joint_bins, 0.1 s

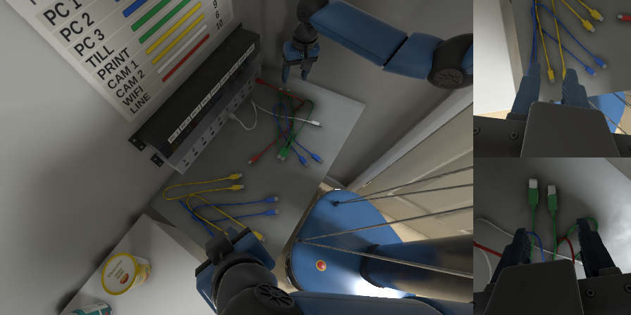R joints 6 12 87 1 -94 40, 525 -260 906, 8 1 -100, -72 -69 -7, 56. L joints 28 -15 139 21 -101 -38, 383 288 1057, 46 -15 -87, -31 -95 0, 28. Torso joints 804. Base. Camera 308 269 1464, 34 -29 -90, -81 -57 -13

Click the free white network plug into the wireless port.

127 134 111 126 136 138 152 128 128 128 128 128 128 76 128 128 128 128
